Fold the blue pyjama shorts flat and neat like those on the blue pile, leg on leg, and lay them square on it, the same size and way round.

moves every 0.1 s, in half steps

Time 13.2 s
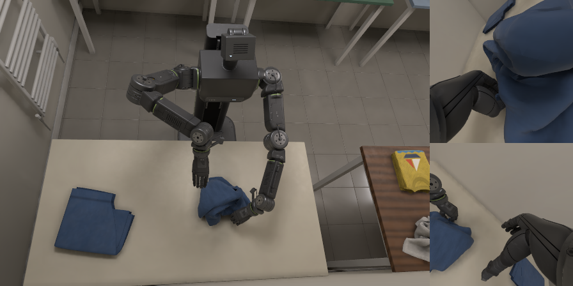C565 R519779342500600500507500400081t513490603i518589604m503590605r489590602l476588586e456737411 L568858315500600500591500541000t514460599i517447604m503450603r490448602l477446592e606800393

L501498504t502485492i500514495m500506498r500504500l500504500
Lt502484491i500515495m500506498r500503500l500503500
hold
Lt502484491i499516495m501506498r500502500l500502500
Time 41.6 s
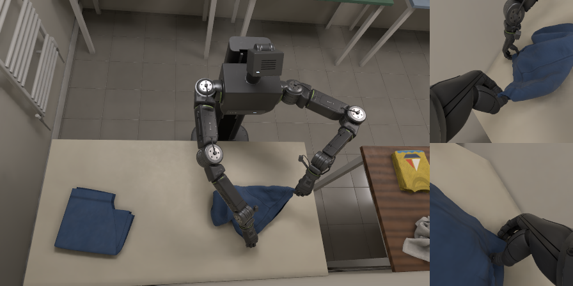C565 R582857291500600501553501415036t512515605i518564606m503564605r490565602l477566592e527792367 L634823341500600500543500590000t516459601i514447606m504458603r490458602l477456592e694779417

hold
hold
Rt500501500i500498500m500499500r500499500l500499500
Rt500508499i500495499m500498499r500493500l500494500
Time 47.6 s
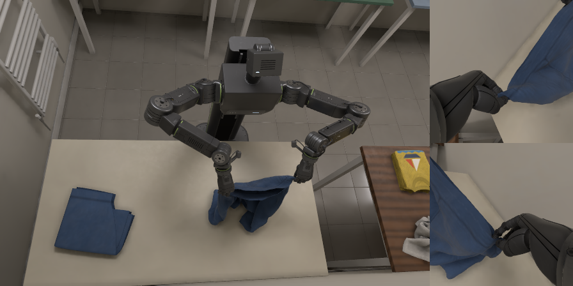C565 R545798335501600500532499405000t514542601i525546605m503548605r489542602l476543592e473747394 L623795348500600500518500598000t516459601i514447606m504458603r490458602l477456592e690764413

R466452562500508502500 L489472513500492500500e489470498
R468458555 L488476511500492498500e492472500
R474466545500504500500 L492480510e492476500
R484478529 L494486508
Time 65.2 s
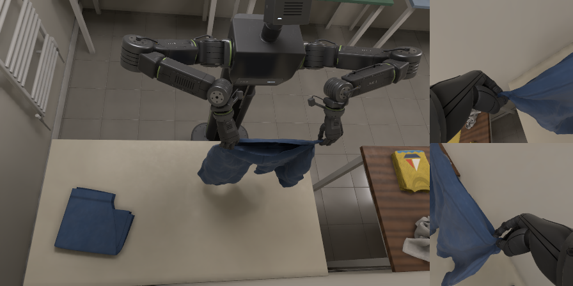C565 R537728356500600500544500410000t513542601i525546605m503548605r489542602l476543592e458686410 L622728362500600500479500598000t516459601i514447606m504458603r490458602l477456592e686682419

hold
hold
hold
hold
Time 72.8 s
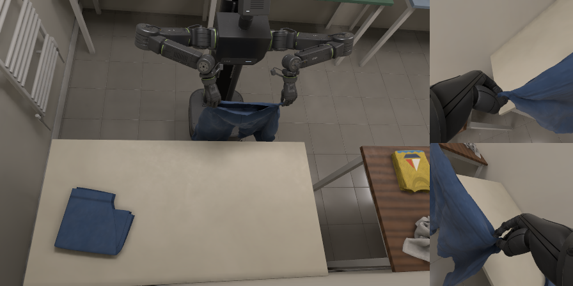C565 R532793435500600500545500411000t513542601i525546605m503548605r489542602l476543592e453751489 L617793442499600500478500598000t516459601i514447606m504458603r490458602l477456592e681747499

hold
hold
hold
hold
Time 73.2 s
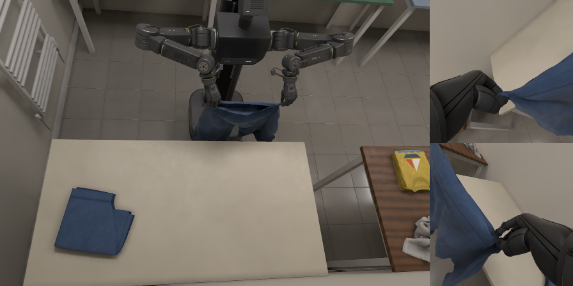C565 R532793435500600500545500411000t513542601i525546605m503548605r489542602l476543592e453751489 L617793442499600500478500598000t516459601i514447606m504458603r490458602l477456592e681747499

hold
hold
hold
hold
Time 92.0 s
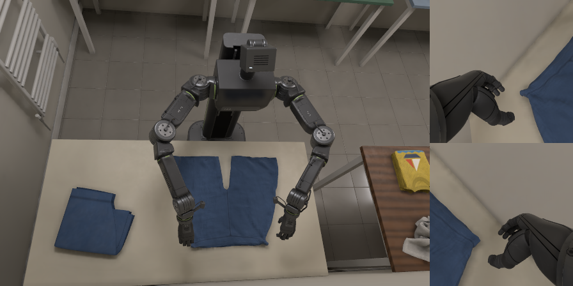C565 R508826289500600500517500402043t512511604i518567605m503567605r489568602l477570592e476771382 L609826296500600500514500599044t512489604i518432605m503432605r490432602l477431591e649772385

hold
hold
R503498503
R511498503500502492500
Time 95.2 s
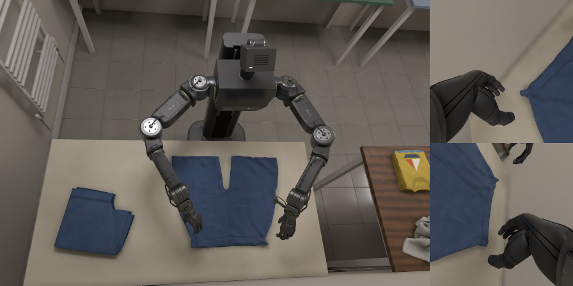C565 R511828300482593467589501454044t513511604i518567605m503567605r489568602l477570592e464781390 L609826296500600500514500599044t512489604i518432605m503432605r490432602l477431591e649772385

Re507498494
hold
R503498503
hold
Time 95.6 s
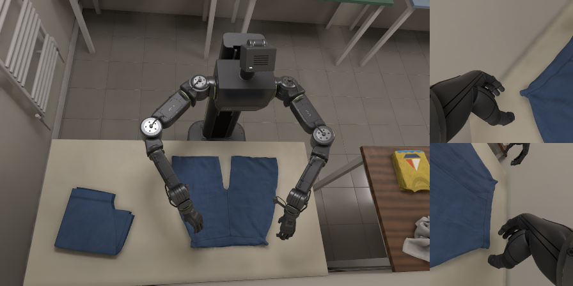C565 R511828301484594470588500453044t513511604i518567605m503567605r489568602l477570592e464781390 L609826296500600500514500599044t512489604i518432605m503432605r490432602l477431591e649772385

hold
hold
B500498502
B499491508
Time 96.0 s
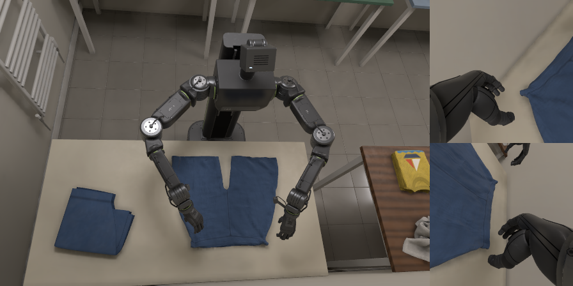C565 R512828301484594470589501454044t513511604i518567605m503567605r489568602l477570592e464781389 L610826296500600500513500599044t512489604i518432605m503432605r490432602l477431591e649772386

B497480517
R497500503500500498500 B496467528
B496456537
R492500502 B495447545
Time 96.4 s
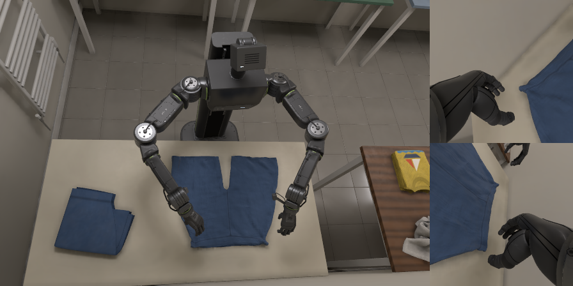C565 R512828297487594468592500461044t513511604i518567605m503567605r489568602l477570592e458781383 L610825302500600500505500600044t512489604i518432605m503432605r490432602l477431591e642772392

B495441550
B495438554
B495437555
B494438554
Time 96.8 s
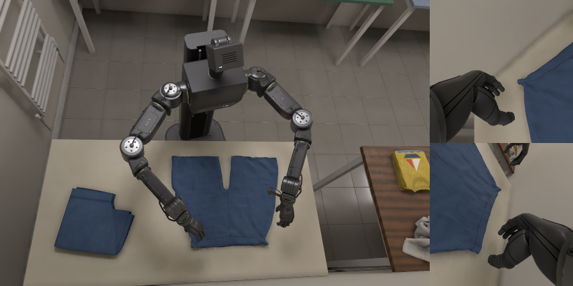C565 R513828291491594467597500474044t513511604i518567605m503567605r489568602l477570592e447781367 L609826309500600500491500600044t512489604i518432605m503432605r490432602l477431591e628772405

B495441551
B495448545
B496456538
B497467528
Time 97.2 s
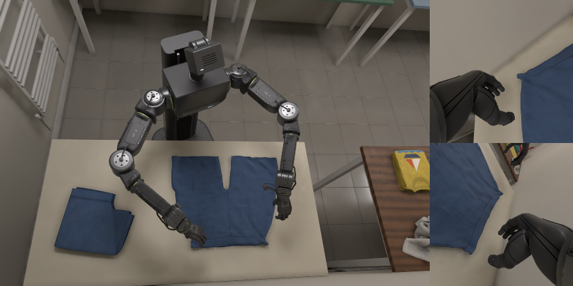C565 R515828285496594466599500489044t513511604i518567605m503567605r489568602l477570592e439781352 L607825317500600500477500597044t512489604i518432605m503432605r490432602l477431591e613772414

B498479518
B499491508
hold
hold
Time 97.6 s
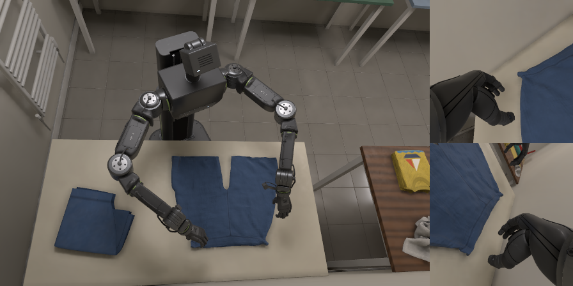C565 R516828285497594466600500491044t513511604i518567605m503567605r489568602l477570592e438781348 L608826318500600500474500597044t512489604i518432605m503432605r490432602l477431591e610772416

L499498502
hold
hold
hold
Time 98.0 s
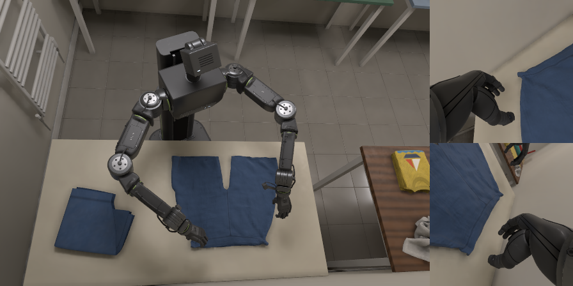C565 R516828285497594466600500491044t513511604i518567605m503567605r489568602l477570592e438781348 L607825318500600500475500597044t512489604i518432605m503432605r490432602l477431591e610772415

hold
hold
R501500504t500502500i500499500r500496500l500497500 L484496512500506500500t501498500i499501500r500504500l500503500
R499504502t501511499i500495499m500497499 L468494522500514500500t501490499i499505500m501503500
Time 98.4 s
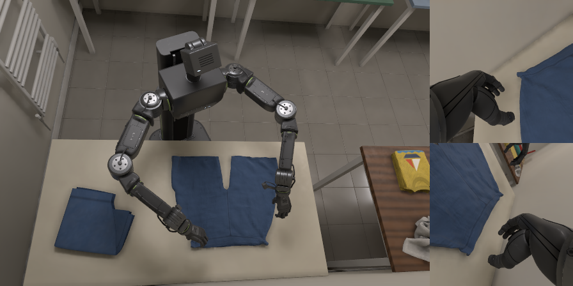C565 R516828285497594466600500491043t513512604i518567605m503567605r489567602l477568592e438781348 L606825318500600500476500597043t512488604i518433605m503432605r490433602l477432591e610772416

R499506502t500503500i500498500m500498500r500498500l500499500 L452494532500520500500t500497500i500502500m500502500r500502500
R499506502500500498500t500508500i500496500m500497500r500499500l500499500 L445492538500524500500t500493500i500504500m500503500r500501500
R501506504t499497501i500500501 L438492542500528500500t501483497i500510499m500506499
R501508504 L432492543500530500500t500502500i500501500m500502500
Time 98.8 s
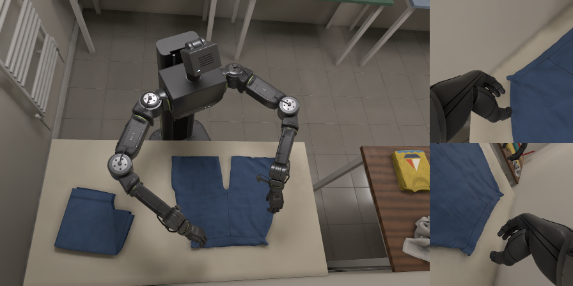C565 R516829285498594466600499491033t513518604i518563605m503564605r489565602l477567592e437782348 L599825323500600500488500599031t513480604i518438605m503436605r490435602l477434591e613770420

R501510504t500496500i500501500 L427494547500532502500e515492521
R500512502500500498500 L423494548500534502500e513492519
R500512502 L418494551500536502500m500499500e510492514
R499512502 L414494552500540500500e510496514
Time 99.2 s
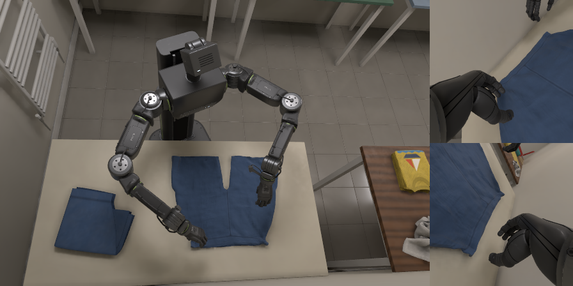C565 R516832285499594466600498491037t513514604i518564605m503564605r489565602l477567592e437783348 L584824331500600500509500600036t513485604i518436605m503436605r490435602l477434591e616769423

R499512502500498498500 L408496555500542500500e506498509
R499512502 L405496558500542500500e503498505
R500514502 L401498559500544502500e500498502
R500514502500500498500 L399498560502544501500
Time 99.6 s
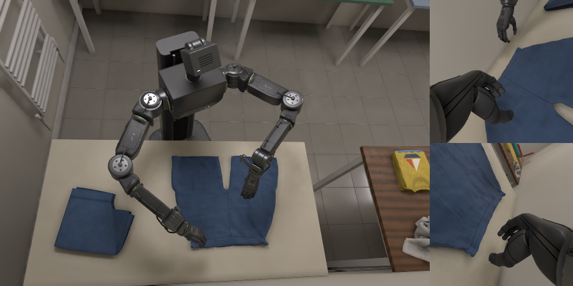C565 R516834285500594466600497492037t513514604i518564605m503564605r489565602l477567592e437784348 L569823340500600499533500595037t513485604i518436605m503436605r490435602l477434591e617768425

R501516504 L395498560502546501500
R499514504500500498500 L393498561500546500500
R499514502500500498500 L389498562500548500500
R499514502 L389500562500548500500
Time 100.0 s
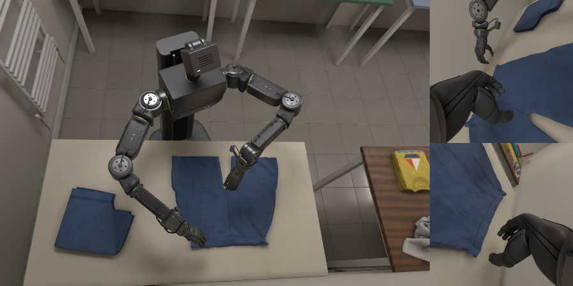C565 R516837285501594466600496492037t513514604i518564605m503564605r489565602l477567592e437785348 L551823350501600499556500583037t513485604i518436605m503436605r490435602l477434591e616767424

R500516502500500498500 L386502563500546502500e474500467
R501516504500498498500 L382506564500544502500e466498461
R500516502499498496500 L378508565500542502500
R499516502 L376512565502542501500
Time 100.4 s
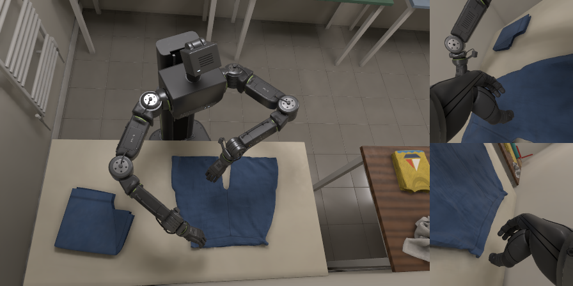C565 R516839285502594466600495492037t513514604i518564605m503564605r489565602l477567592e437787349 L534824359500600499573500568037t513485604i518436605m503436605r490435602l477434591e611767418

R499516502 L375516563502540501500
R501514504500500498500 L379520562500540500500
R501514504 L385522559500538500500e433510444
R501514504500500498500 L392524557500538500500e434512448
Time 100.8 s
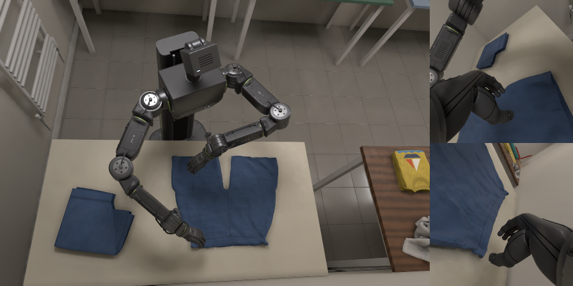C565 R516843285503594466600494492037t513514604i518564605m503564605r489565602l477567592e437789349 L512827369501600500588499547037t513485604i518436605m503436605r490435602l477434591e601768409

R500514502 L402526553500536502500e433518453
R500512502 L412528546500536502500
R500510502500500498500 L425528539500534502500
R501510504 L436530534500532502500
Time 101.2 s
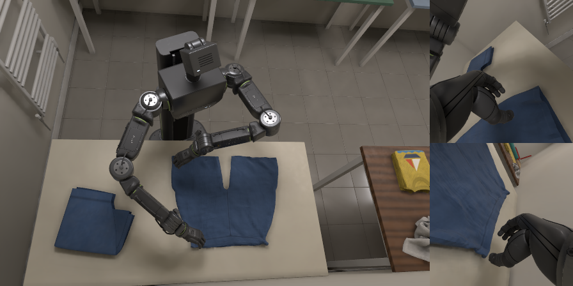C565 R516845284504594466599493493037t513514604i518564605m503564605r489565602l477567592e437790349 L498832376501600500595499531037t513485604i518436605m503436605r490435602l477434591e591771401

R501510504500500498500 L448532531499528502500
R501510504 L457536527498524500500
R501508504 L468546520500518500500
R501508504500498498500 L473554517500514500500
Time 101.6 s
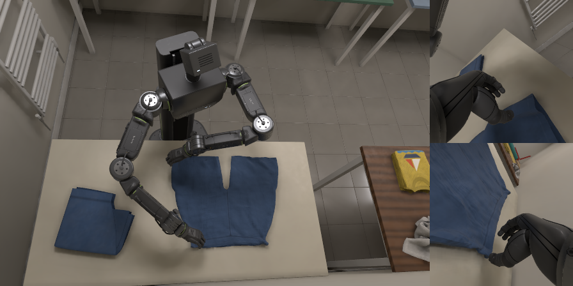C565 R515847285505594466599492493037t513514604i518564605m503564605r489565602l477567592e437791349 L490838380500600500599500517037t513485604i518436605m503436605r490435602l477434591e584777398

R500506502 L481560513500510500500
R500506502 L484558512498508500500
L492542508500506500500
hold
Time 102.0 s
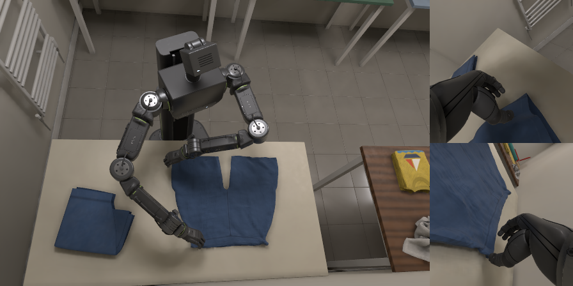C565 R515848284506594466599491493037t513514604i518564605m503564605r489565602l477567592e437792349 L487848381500600500599500511037t513485604i518436605m503436605r490435602l477434591e581783396

hold
hold
hold
hold
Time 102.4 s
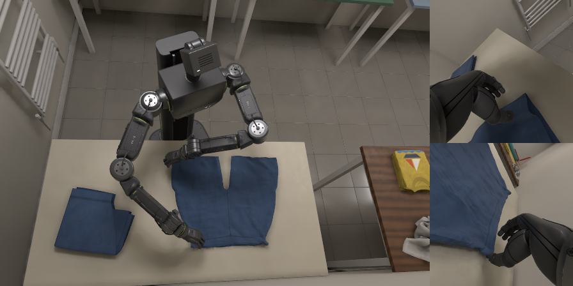C565 R515848284506594466599491493037t513514604i518564605m503564605r489565602l477567592e437792349 L487848381500600500599500510037t513485604i518436605m503436605r490435602l477434591e580784396

hold
hold
L502500501
hold
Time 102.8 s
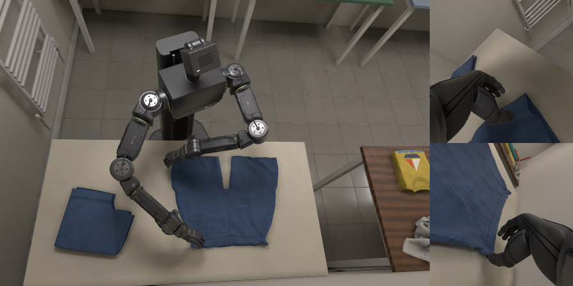C565 R515848284506594466599491493037t513514604i518564605m503564605r489565602l477567592e437792349 L487848381500600500599500511037t513485604i518436605m503436605r490435602l477434591e581784396

hold
hold
R502510501 L501510504
R502522501 L501522504e500528502
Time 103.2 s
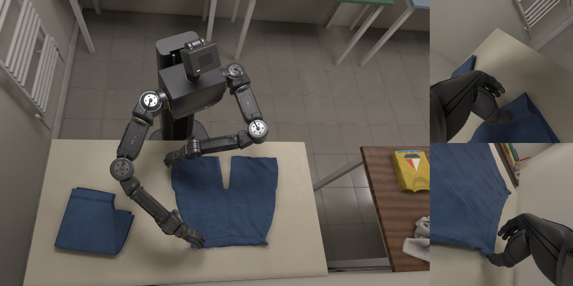C565 R516849284506594466599491493037t513514604i518564605m503564605r489565602l477567592e437792349 L488849381500600500599500511037t513485604i518436605m503436605r490435602l477434591e581784396

R504534499 L501536504e501546504
R503540497 L502542501e504560507
R504542499 L502544501
R503536497 L503538503498500500500
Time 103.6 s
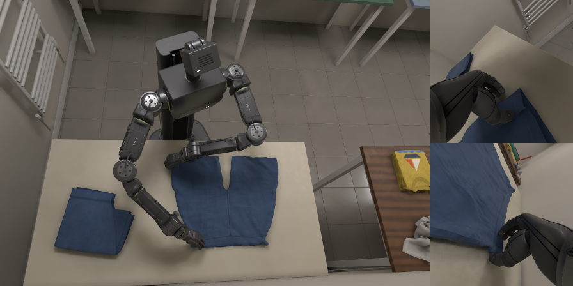C565 R516855284506594466599491493037t513514604i518564605m503564605r489565602l477567592e440796349 L488855381500600501599500511037t513485604i518436605m503436605r490435602l477434591e581792397

R502522500 L501526504
R500510502
hold
hold
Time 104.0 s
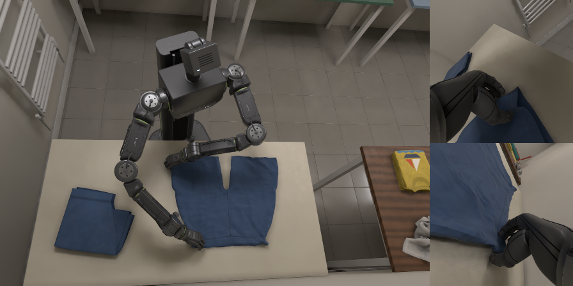C565 R516858283506594465599491493037t512515604i518564605m503564605r489565602l477567592e441798349 L488858382500600500599500511037t512485604i518436605m503436605r490435602l477434591e581794397

Lt501500501
hold
Rt501501500r500495500l500495500 Lt501499500r500505500l500505500
Rt501509499i500496500m500498500r500494500l500494500 Lt501490499i500505500m500503500r500506500l500506500
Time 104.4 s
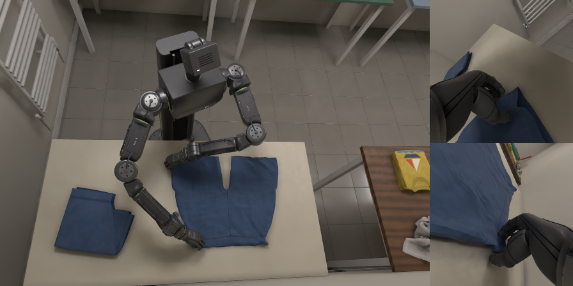C565 R516858283506594465599491493037t512515604i517564605m503564605r489564602l477566592e441798349 L488858382501600500599499511036t512485604i518436605m503436605r490436602l477434591e581794397

Rt502521496i500489498m500495499 Lt501498500i500502500m500502500r500502500l500502500
Rt504531490i500483496m500491498 Lt501491499i500504500r500503500l500503500
Rt503526491i500484496m500491498r500497500l500497500 Lt502482496i500508498m500505499r500503500l500503500
Rt501509497i500492498m500494499r500495500l500495500 Lt502484496
